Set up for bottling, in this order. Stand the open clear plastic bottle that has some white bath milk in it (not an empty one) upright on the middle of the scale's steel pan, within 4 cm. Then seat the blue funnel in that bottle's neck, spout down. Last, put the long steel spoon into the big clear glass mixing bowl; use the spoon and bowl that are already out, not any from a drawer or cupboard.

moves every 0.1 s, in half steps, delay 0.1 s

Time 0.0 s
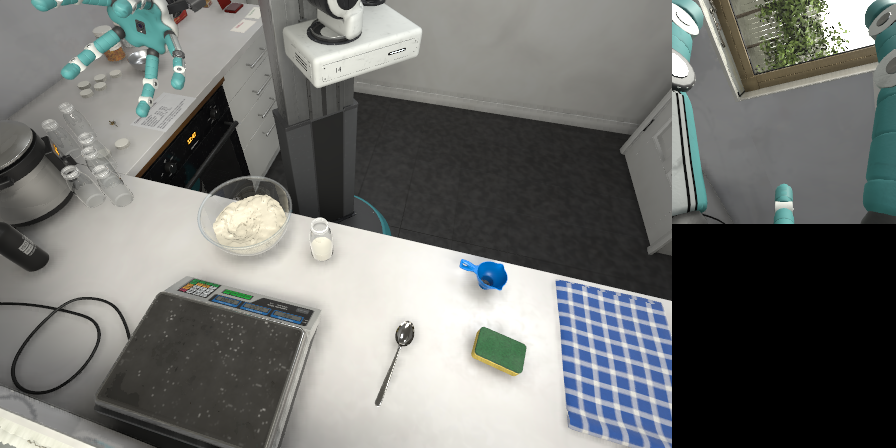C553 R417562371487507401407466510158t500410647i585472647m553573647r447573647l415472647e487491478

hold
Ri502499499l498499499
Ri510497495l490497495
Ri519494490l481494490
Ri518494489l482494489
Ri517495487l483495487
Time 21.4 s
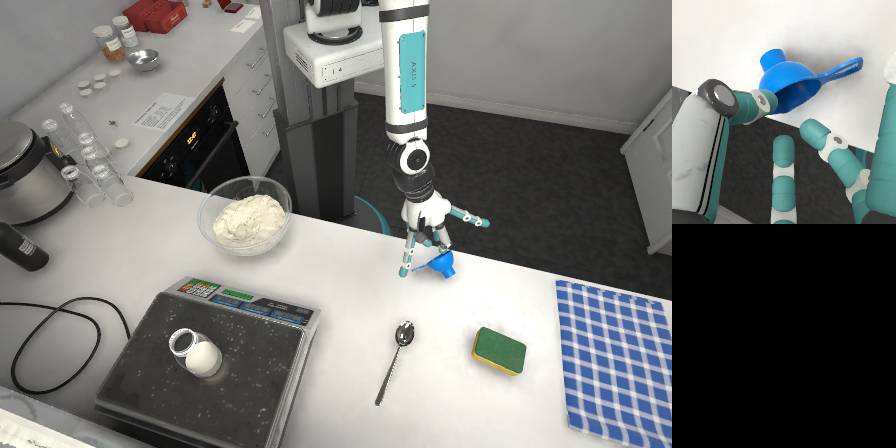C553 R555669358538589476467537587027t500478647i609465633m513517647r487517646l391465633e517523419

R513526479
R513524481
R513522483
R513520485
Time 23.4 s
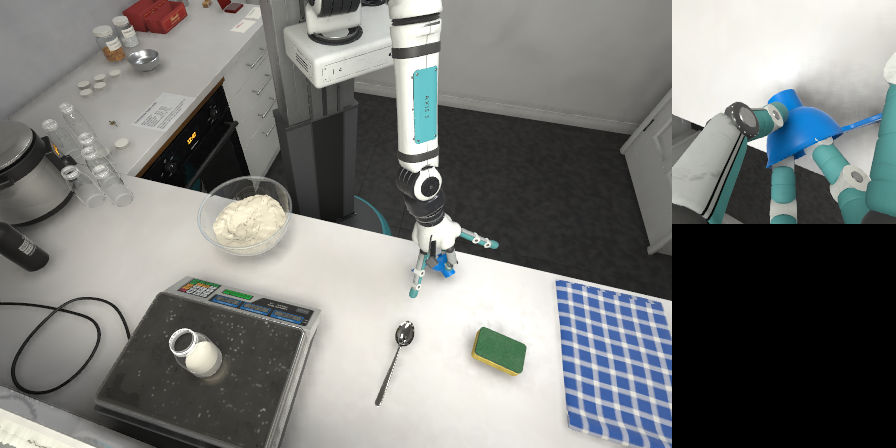C553 R561678351538589476467537587004t500491648i609465633m506508649r493508648l391465633e521533413

R498482502t500506497m496495497r504495498
R498466502t500512494i501499499m493492492r506493493l499499499
R498454502t500517490i498501502m491490488r509491489l502500502
R498452502i495502504l505501504
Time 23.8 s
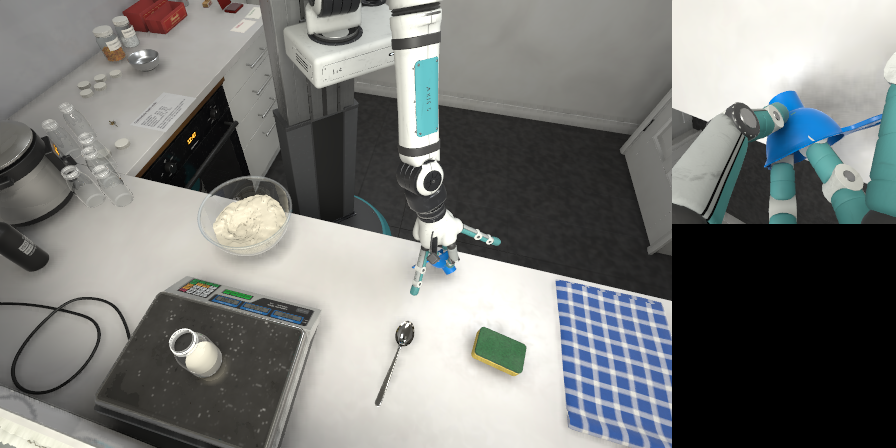C553 R561673351538589476467537587000t500493647i608465633m506507649r494507648l392465633e520529415

R498458500i494502505l506502505
R498470502t500512493i494502504m492489492l506502504
R498484502i495501504r508489492l504502503
Ri496501503m492489492l504501503
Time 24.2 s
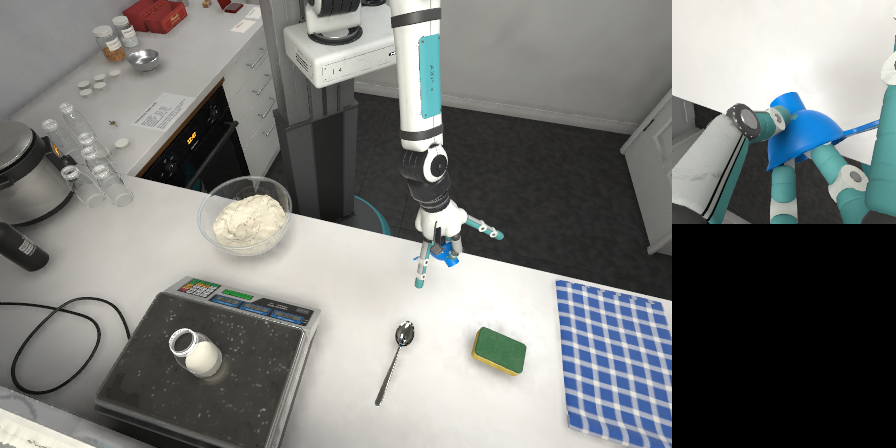C553 R561666351538589476467537587000t500494646i601467639m506507648r494507647l399467639e519524418

Ri495501503m491488491l505502503
Rt500512492i498501501l504501502
R496496500500502500500
R488486497502510498500i498501501m491489492l503501502
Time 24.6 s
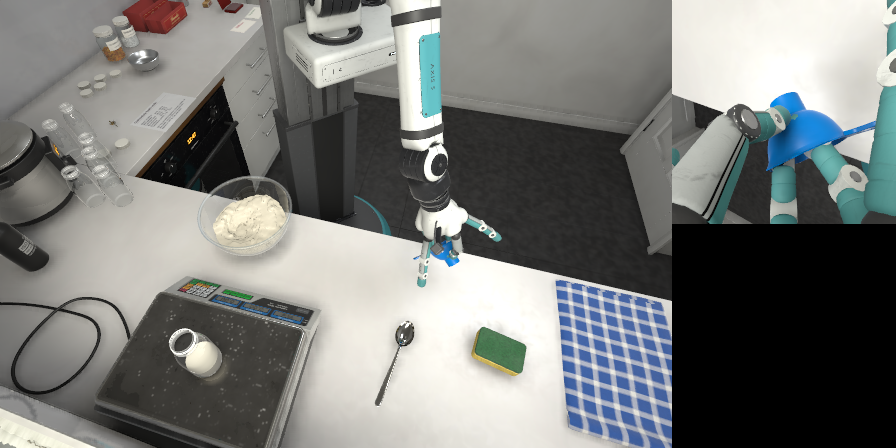C553 R561666351538589476468537587000t500494646i598468641m506507648r494507647l404468642e519524418

R478474493506520496500i496501502m492489492l505502503
R463462488510532492500
R453454484512542489500i496501502l502501501
R447446482511546487500
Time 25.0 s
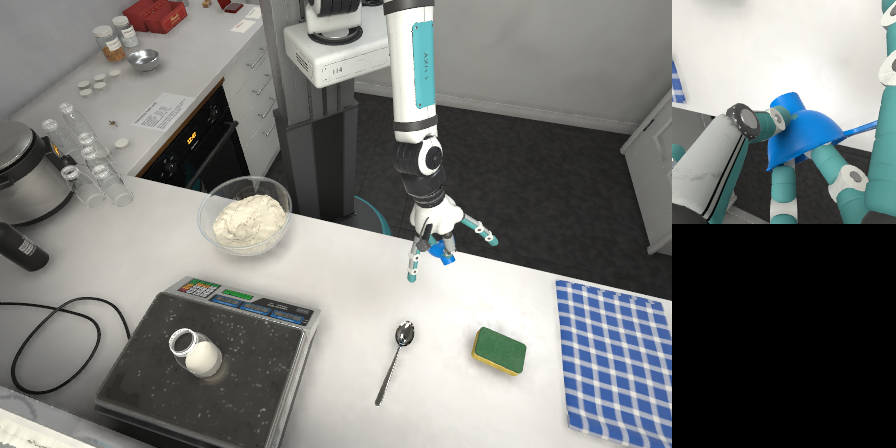C553 R554659348537589473490533594000t500494646i594469643m506507648r494507647l408470644e514520421

R447444482511548485500t500513492i497501502m491489492r508490493l501500500
R447446482511548485500
R447446480511548485500
R447446480511548485500l502501501
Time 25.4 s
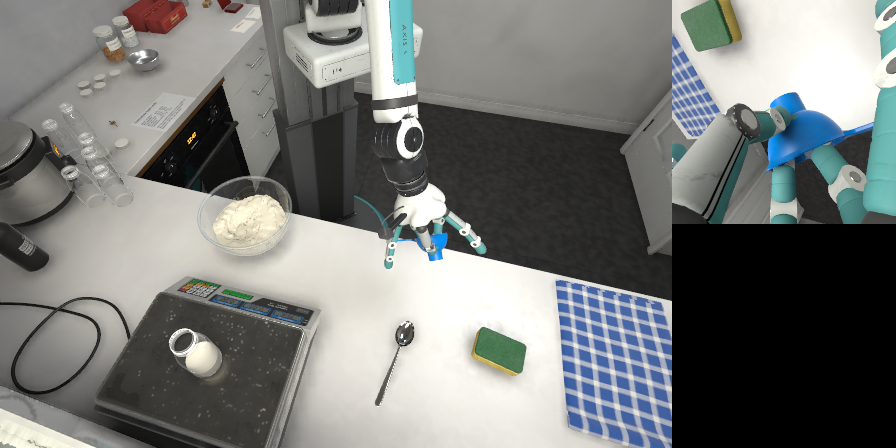C553 R543647344536587468526524593001t500495646i591470645m506508648r494508647l409470644e508513427

R447446480511548485500i501500499
R445448481511548483500
R443450481511548483500
R443454481511548483500i498500500m491489492
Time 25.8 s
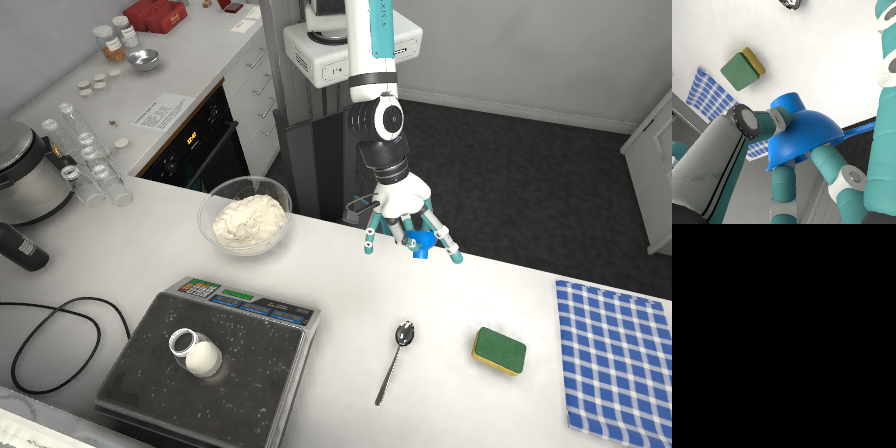C553 R532636339534586462560511579001t500495646i592470644m506508648r494508647l410471645e502508432

R443456479509548484500
R443460479509548482500
R441462479509548482500
R439468479509548482500
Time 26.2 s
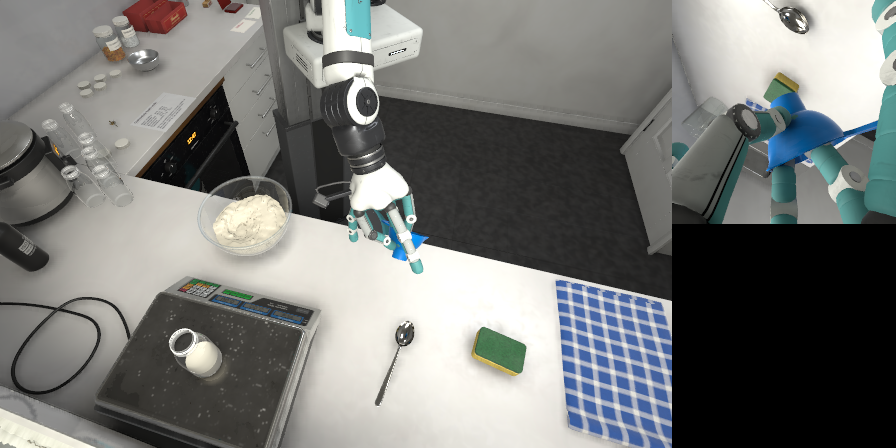C553 R520628334531585457584496554001t500495646i589471645m506508648r494508647l410471645e498505435

R439470477507548482500
R439472477507548482500
R437474477507548482500
R435478477507548480500
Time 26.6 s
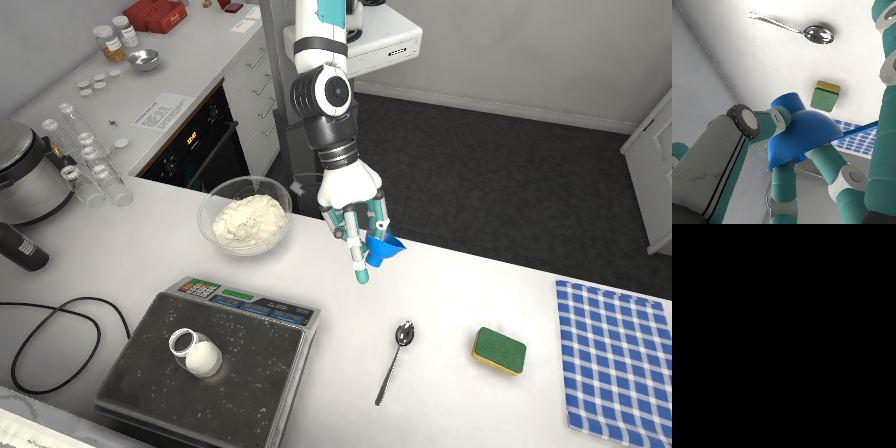C553 R506622328526584452596481520001t500495646i589471645m506508648r494508647l410471645e494504437

R435480477507546480500
R433484477505546480500
R433486475505548480500
R433488475503548478500
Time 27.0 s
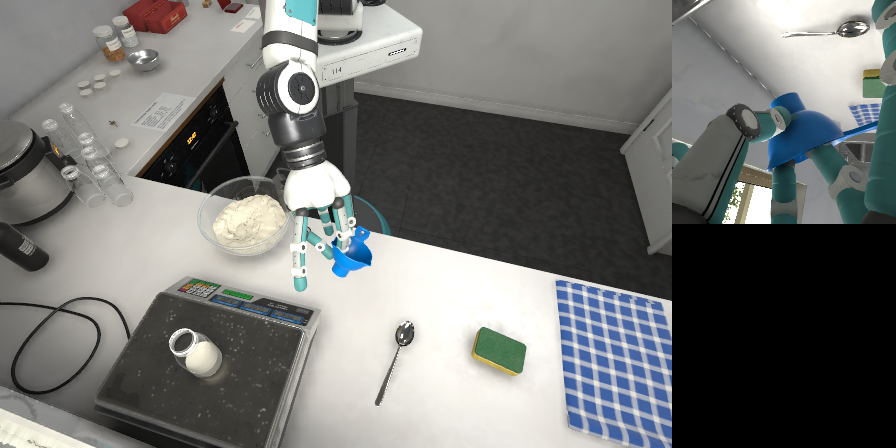C553 R492619322522582447593466485001t500495646i589471645m506508648r494508647l410471645e489505436

R431490475503546478500
R429494475503546478500
R429494473503546478500
R429494473503546478500
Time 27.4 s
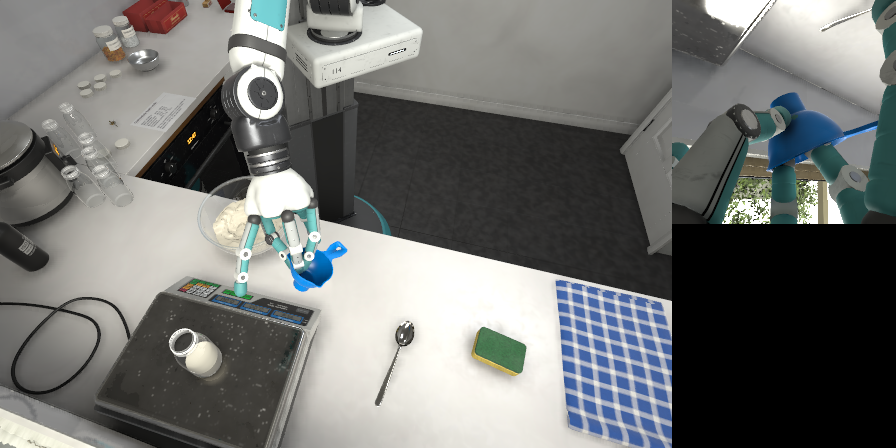C553 R477618316517580443575452455001t500495646i589471645m506508648r494508647l410471645e485508433

R429492475501546478500
R429492475501548478500t500514491i500501501m491490492r509491492
R429492473501548476500
R429492473499546476500
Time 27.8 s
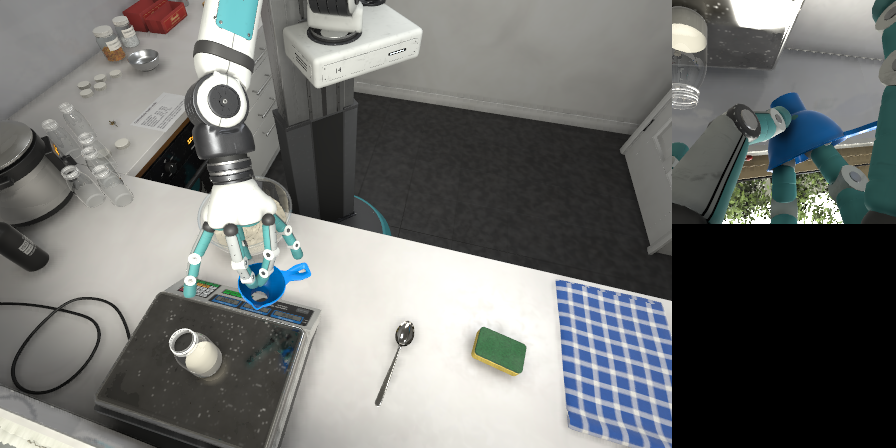C553 R462616310510579440546443432001t500495646i590471645m506508648r494508647l410471645e480511430

R427494473499544476500i499500500m490489492r508490493
R429496475497542478500
R435500477497538478500
R445504481497530484500
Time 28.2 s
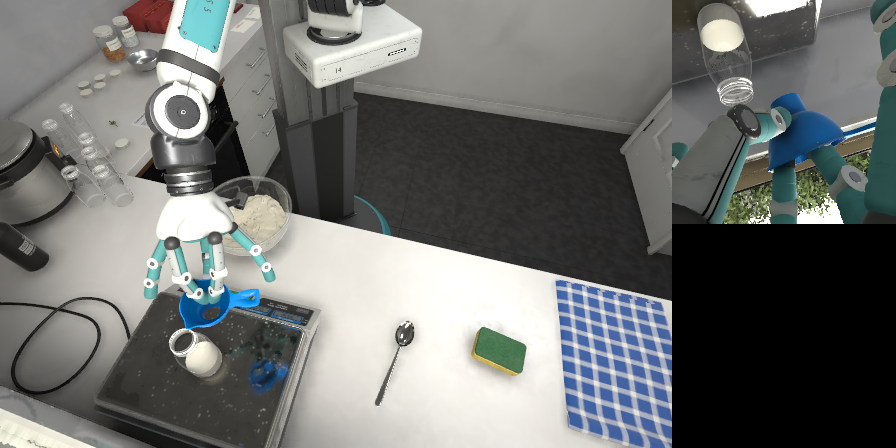C553 R446616303504577437513437424001t500495646i589471645m506508648r494509647l410471645e474516426

R457508486498520490500
R467514490500512494500
R472520491r509490493
R476522491
